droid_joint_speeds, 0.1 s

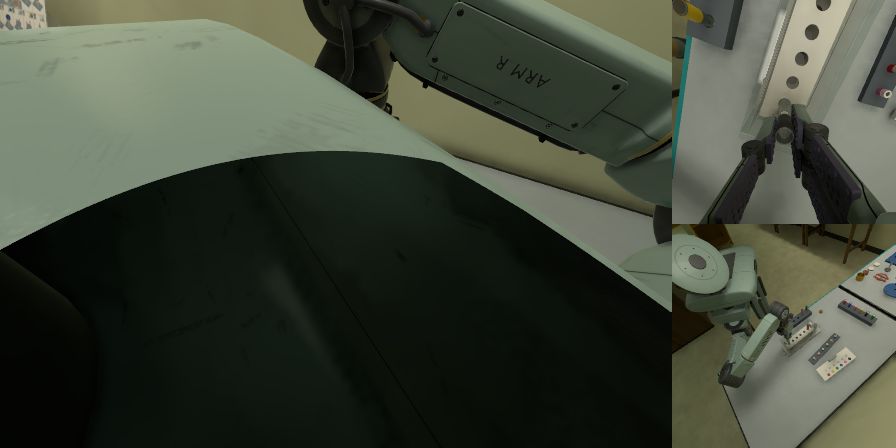R joints -1 108 -56 122 -56 107 -7, 349 302 178, 0 0 -100, 63 77 0, 14. Torso joints 610. Base. Head 60 49. Camera 195 67 477, 33 57 -76, 87 -50 0

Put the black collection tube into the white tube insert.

[0.15, 0.00, -0.31, 0.24, -0.15, -0.35, -0.08, 0.90, 0.013, 0.000, 0.000, 0.00, 0.00, 0.00]
